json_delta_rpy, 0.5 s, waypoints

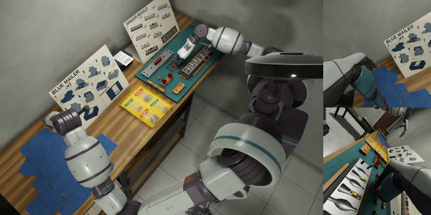R 570 -460 41, 30 3 -95, 20 97 9, 0, tips 21 44 153, 24 71 155, 9 54 87. L 728 371 264, 0 0 -100, -100 0 0, 119, tips 21 13 152, 30 -130 154, 6 -130 154. Base. Camera 91 633 1342, 26 -47 -84, -86 -52 3

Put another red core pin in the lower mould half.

{"right": {"position": {"x": -2.3, "y": -1.0, "z": 15.1}, "rotation": {"roll": 0.0, "pitch": 0.0, "yaw": -0.1}, "thumb": {"thumb_x": 1.3, "thumb_y": 12.6, "thumb_z": -3.9}, "index": {"index_x": 2.0, "index_y": -13.1, "index_z": -4.2}, "middle": {"middle_x": 0.0, "middle_y": -0.1, "middle_z": -6.0}}, "left": {"position": {"x": 0.1, "y": -0.1, "z": -0.2}}, "base": {"forward": -0.1, "left": -0.2, "turn_left": 0.0}}
